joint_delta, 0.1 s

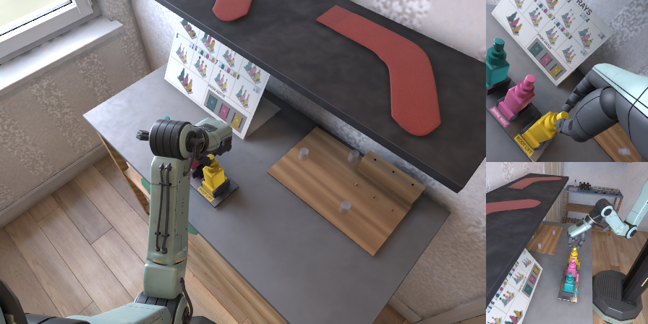R joints -50 11 122 -13 -96 15, 436 373 168, 2 0 -100, 88 48 1, 4, tips 20 39 148, 21 71 150, 8 54 76, -14 51 68. Torso joints 694. Base. Camera 237 -91 888, 30 46 -83, 83 -56 -1

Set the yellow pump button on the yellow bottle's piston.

R499500499498501501496t501502500i500498499m500499500r500499500 B500500500
